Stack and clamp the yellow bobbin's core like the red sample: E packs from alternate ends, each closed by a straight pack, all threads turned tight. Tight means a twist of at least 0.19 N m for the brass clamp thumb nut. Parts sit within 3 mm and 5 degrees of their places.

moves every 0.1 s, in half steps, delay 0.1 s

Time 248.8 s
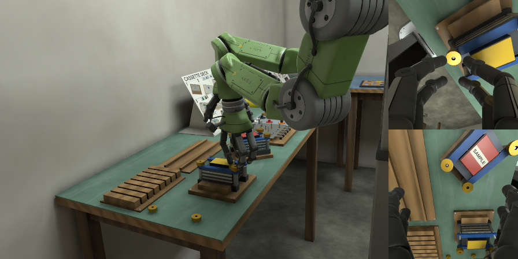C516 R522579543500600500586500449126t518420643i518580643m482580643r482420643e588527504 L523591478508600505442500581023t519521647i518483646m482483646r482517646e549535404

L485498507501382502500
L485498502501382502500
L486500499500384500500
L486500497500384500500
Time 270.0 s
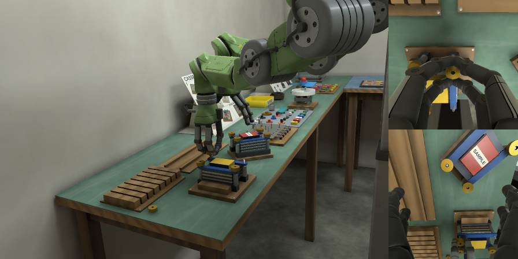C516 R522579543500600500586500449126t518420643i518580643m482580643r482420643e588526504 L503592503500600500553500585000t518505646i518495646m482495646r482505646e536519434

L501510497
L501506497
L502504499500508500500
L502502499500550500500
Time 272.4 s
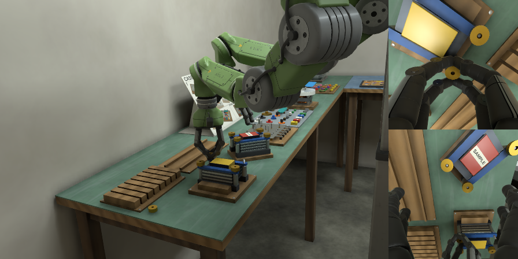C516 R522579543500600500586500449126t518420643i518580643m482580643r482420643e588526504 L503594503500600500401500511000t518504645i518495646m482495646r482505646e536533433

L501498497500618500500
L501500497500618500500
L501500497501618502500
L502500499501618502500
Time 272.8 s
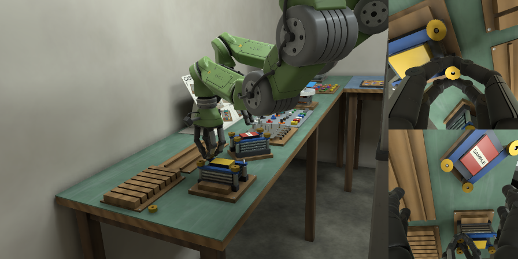C516 R522579543500600500586500449126t518420643i518580643m482580643r482420643e588526504 L503594503500600500445500584000t518504645i518495646m482495646r482505646e536535433

L502500499500610500500i500529481m500529481r500471481
L499498498500568500500t500488493i500520488m500520488r500480488
L499498498500524500500t500501499i500503497m500503497r500497497
Lt500511501i500490501m500490501r500510501
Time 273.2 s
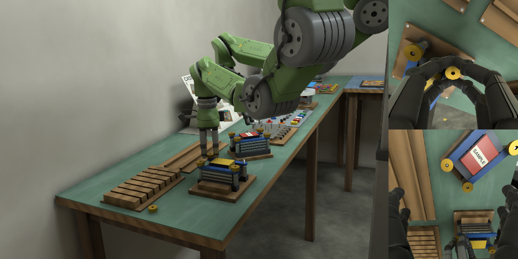C516 R522579543500600500586500449126t518420643i518580643m482580643r482420643e588526504 L503594503500600500506500600000t518505646i518495646m482495646r482505646e536537433

Lt500511501i500488501m500488501r500511501
Lr500510501
Lm500492501
Lm500492501
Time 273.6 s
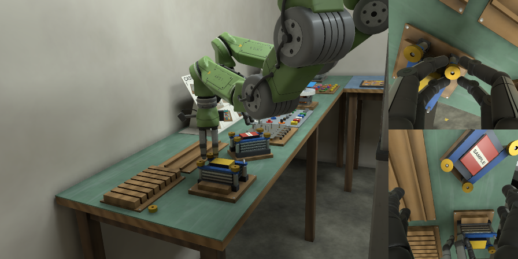C516 R522579543500600500586500449126t518420643i518580643m482580643r482420643e588526504 L503594503500600500506500600016t518516646i518484646m482488645r482515647e536537433

Lm500492502
Lm500491502
Lm500491503
Lm500491503
Lm500490503
Lm500490503
L501492495m500489503
L501482495500492500500m500489504
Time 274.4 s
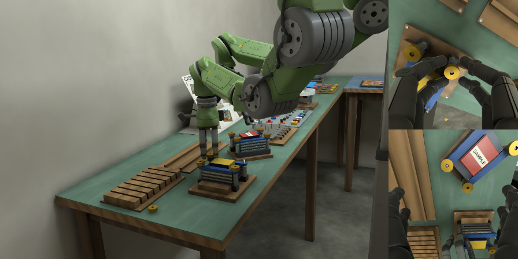C516 R522579543500600500586500449126t518420643i518580643m482580643r482420643e588526504 L503594503500600500506500600018t518517647i518483646m482485645r482517647e536537434

Re498498501 L502482496500450500500m500490503e500502500
L503486498500406500500
L507490503501388497500m500504499
L509496507504384495500m500507498
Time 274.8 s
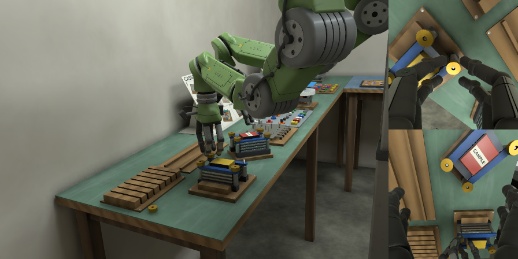C516 R522579543500600500586500449126t518420643i518580643m482580643r482420643e588526504 L503590503500600500460500592018t518517647i518483646m482475649r482517647e536537433

L504498511506382494500m500508498
L501498513507382496500
L496498512508384498500
L490496511509384499500
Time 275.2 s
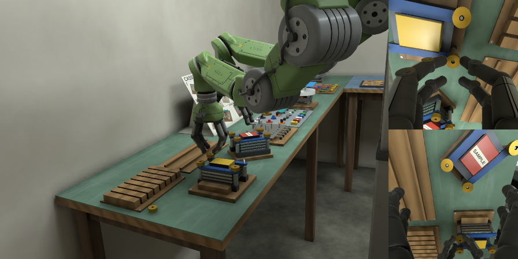C516 R522579543500600500586500449126t518420643i518580643m482580643r482420643e588526504 L504590506502600506403500526018t518517647i518483646m482482647r482517647e536534433

L486496504505382501500
L486498497503382501500
L487500489500384500500
L487500487500384500500
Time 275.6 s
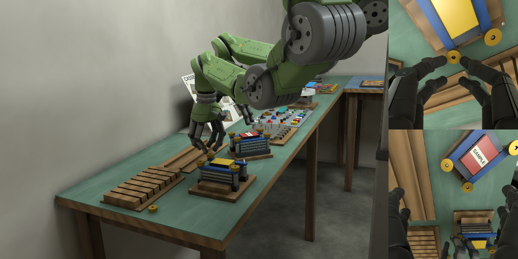C516 R522579543500600500586500449126t518420643i518580643m482580643r482420643e588526504 L501590506495600508419500441018t518517647i518483646m482483647r482517647e537532432

L492498484500384500500
L496498481500382500500
L499498482501382502500
L503500482501382502500
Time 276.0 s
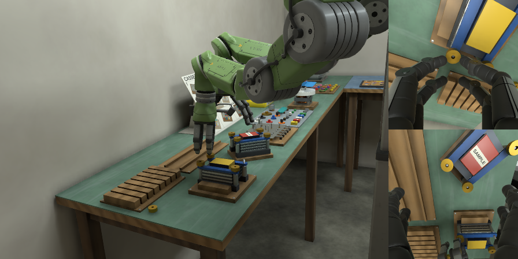C516 R522579543500600500586500449126t518420643i518580643m482580643r482420643e588526504 L499590503491600501494500400018t518517647i518483646m482483647r482517647e536528432

L508502481500382500500
L510504485500384500500
L513504487500384500500
L514500489500382500500
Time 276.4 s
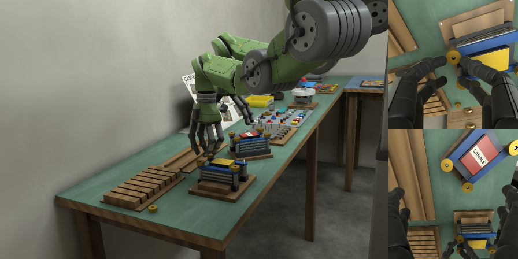C516 R522579543500600500586500449126t518420643i518580643m482580643r482420643e588526504 L500591499493600493574500433018t518517647i518483646m482483647r482517647e536524433

L516500492500382500500
L517500494500382500500
L518500499500382500500
L518502503500384500500t500497500i500502500m500503500r500497500
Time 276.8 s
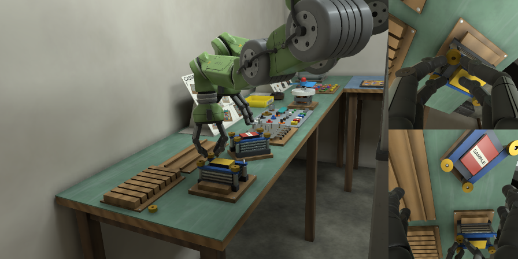C516 R522579543500600500586500449126t518420643i518580643m482580643r482420643e588526504 L504591498501600491599500515018t518517647i518483646m482483647r482517647e535519435

L516502507500384500500t500495500i500505500m500506500r500495500
L512500509500390500500
L508500505500432500500t500501500i500499500m500506500r500495500
L504502500500476500500m500506500r500495500
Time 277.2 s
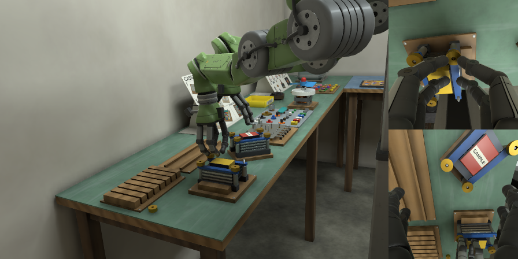C516 R522579543500600500586500449126t518420643i518580643m482580643r482420643e588526504 L507591500508600494556500583011t518513647i518486647m482488647r482513647e535515435

Lm500506500r500495500
Lm500506499r500495500
Lr500495500
Lt500492497i500513495m500513494r500488494
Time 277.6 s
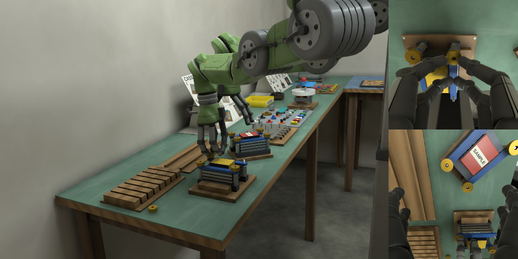C516 R522579543500600500586500449126t518420643i518580643m482580643r482420643e588526504 L507591500508600495552500585015t518514646i518483647m482494647r482508647e535515435

L501500497500510500500t500483492i500526488m500525485r500476485
L496502493500550500500t500477488i500534481m500534477r500467477
L491502489500594500500r500469479
L487504489500614500500m500532478
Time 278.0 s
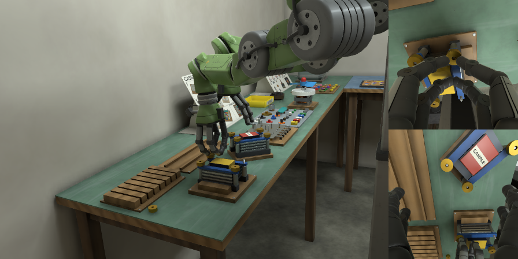C516 R522579543500600500586500449126t518420643i518580643m482580643r482420643e588526504 L506591499507600493572500569009t519511645i518487645m482496646r482505645e535515435

L486504492500618500500
L485504498500618500500
L484502500500620500500
L486502504500620500500
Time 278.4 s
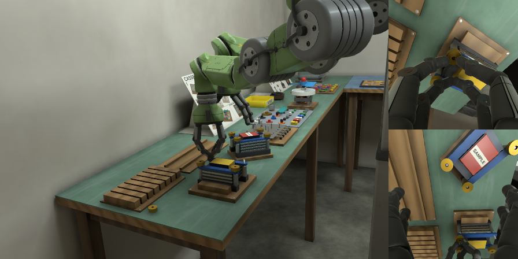C516 R522579543500600500586500449126t518420643i518580643m482580643r482420643e588526504 L503591498499600491599500488009t519511645i518487645m482496646r482505645e535519435

L488504507500618500500
L490504511500618500500
L493504511498618501500
L497502514498618501500
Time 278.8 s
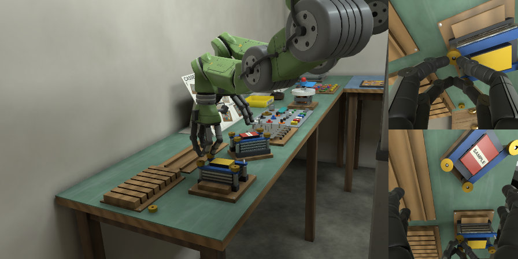C516 R522579543500600500586500449126t518420643i518580643m482580643r482420643e588526504 L499591500492600496553501415009t519511645i518487645m482496646r482505645e536523433

L499504514500620500500
L504504514500620500500
L508504514500620500500
L512504512500618500500
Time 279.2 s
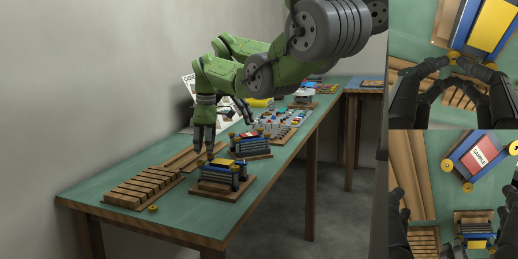C516 R522579543500600500586500449126t518420643i518580643m482580643r482420643e588526504 L499591504491600504467500406009t519511645i518487646m482496646r482505645e537526432

L512504509500618500500
L516504507498620501500
L518504503498620501500
L518504499500618500500
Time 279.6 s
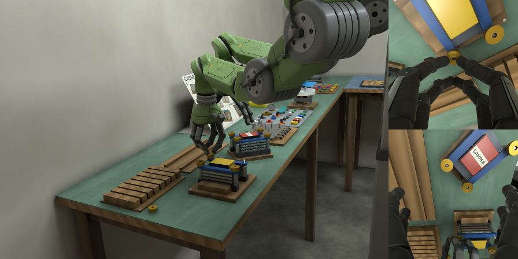C516 R522579543500600500586500449126t518420643i518580643m482580643r482420643e588526504 L502591507497600509406500466009t519512645i518487645m482496646r482505645e536529432

L517502494502618499500
L518504491500618500500
L516504488500618500500
L512504486500620500500
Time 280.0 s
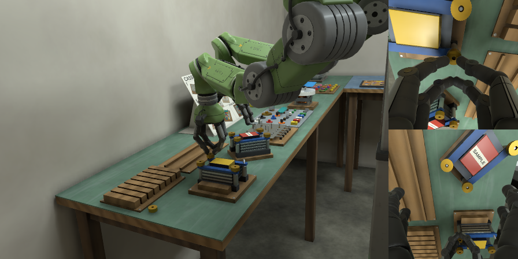C516 R522579543500600500586500449126t518420643i518580643m482580643r482420643e588526504 L506591507505600508414500551009t519512645i518487646m482496646r482505645e536531432

L510504482500620500500
L508504481500620500500
L503504482500610500500
L502502487500570500500
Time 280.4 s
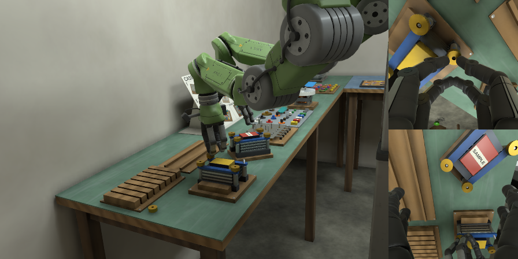C516 R522579543500600500586500449126t518420643i518580643m482580643r482420643e588526504 L508591503509600501486500599009t519511645i518487646m482496646r482505645e536533433

Le497540507
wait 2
Lt500481490i500529484m500528481r500473482
L499500498t500492496i500516493m500511492r500488493
Lt500505500i500499499m500491499r500508499
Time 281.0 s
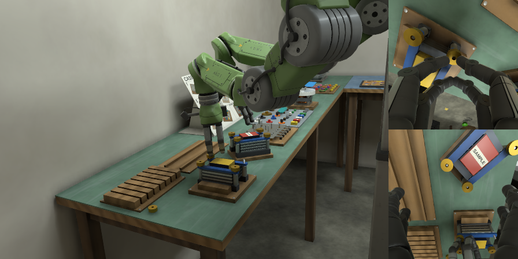C516 R522579543500600500586500449126t518420643i518580643m482580643r482420643e588526504 L508591502509600499506500600009t519512645i518487646m482496646r482506645e536533433

L499498498t500509501i500492501m500483501r500515501
L500488500t499511502i500491502
L498478497502494499500i500492502
L483480480500460500500t500502501i500497501
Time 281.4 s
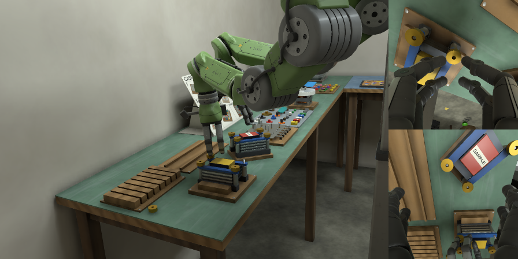C516 R522579543500600500586500449126t518420643i518580643m482580643r482420643e588526504 L508590503509600499505500600025t518521646i518480647m482482646r482518646e535533433

L466488462499422503500
L448494445498404504500
L434498432498402504500
L427500429498402504500
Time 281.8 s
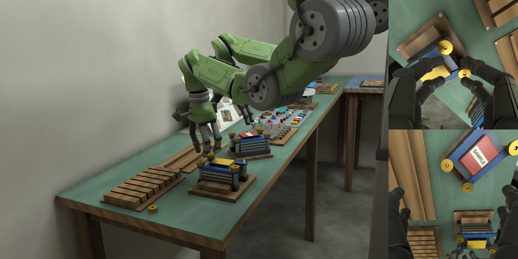C516 R522579543500600500586500449126t518420643i518580643m482580643r482420643e588526504 L499587493507600504449500586027t519521647i518479647m482479646r482520646e536531428

L427500429498402504500
L429506433497402502500
L429514433495402503500
L433528435494402501500
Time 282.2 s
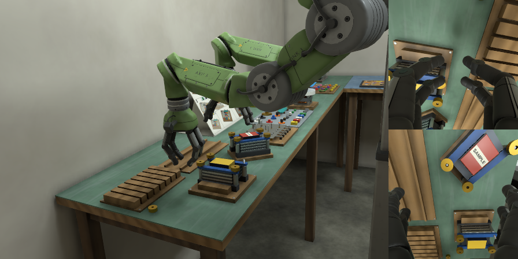C516 R522579543500600500586500449126t518420643i518580643m482580643r482420643e588526504 L482589478502600505404501528027t519521647i518479647m482479646r482521646e537530422

L437540438494402501500
L438548439496402500500
L440550443496402500500
L450542451496402500500
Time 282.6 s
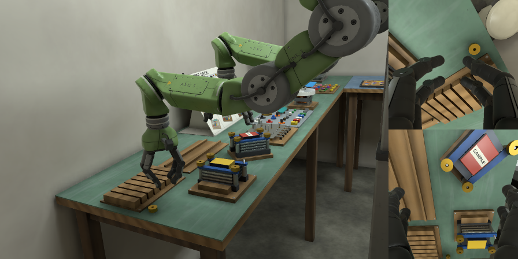C516 R522579543500600500586500449126t518420643i518580643m482580643r482420643e588526504 L468598464500600502411501455027t519521647i518479647m482479646r482521646e534531422

L461530463496410500500
L480518479498444501500
hold
L502498499498498501500
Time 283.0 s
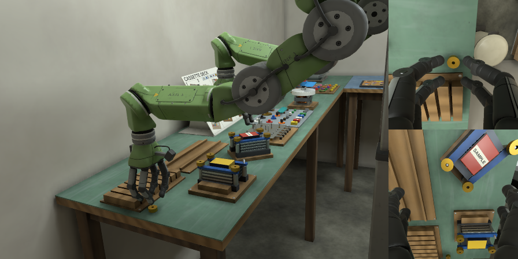C516 R522579543500600500586500449126t518420643i518580643m482580643r482420643e588526504 L461604458500600501446501416027t519521647i518479647m482479646r482521646e529531423

L502498499
hold
L500502500t500496499i500504499m500502500r500498500
L500514500i500505499m500503500r500497500
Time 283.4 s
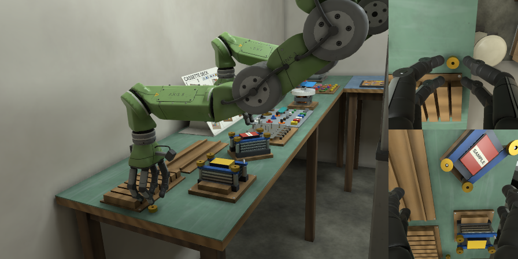C516 R522579543500600500586500449126t518420643i518580643m482580643r482420643e588526504 L461604458500600500446500416027t519521647i518479647m482479646r482521646e529531423

L502526499t500490497i500515495m500513496r500487496
L502530499t500498500i500502500m500503500r500497500
L502528499t500493498i500510497m500510497r500490497
L502522499t500503501i500495502m500497502r500504502
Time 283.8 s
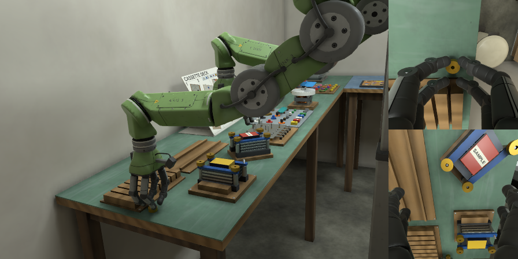C516 R522579543500600500586500449126t518420643i518580643m482580643r482420643e588526504 L461609458500600500446500416011t519514645i518488645m482486645r482513645e528532423

L503514501t500500502i500499502m500499502r500501502
L503508501t500499502i500500502m500500502r500500502
Lm500503501r500497501
Lt500494500i500505500m500505500r500495500
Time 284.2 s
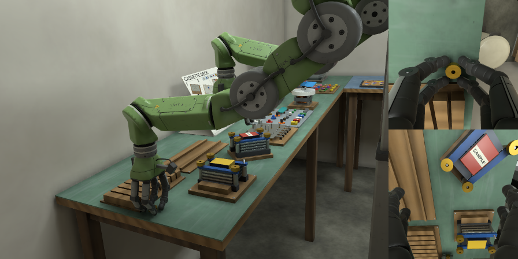C516 R522579543500600500586500449126t518420643i518580643m482580643r482420643e588526504 L461612458500600500446500416010t519513647i518487647m482487647r482513647e528533424

Lt500494500i500505500m500505500r500495500
Lt500494500i500505500m500506500r500495500
Lt500495500i500505500m500505500r500495500
Lt500495498i500507497m500507497r500493497
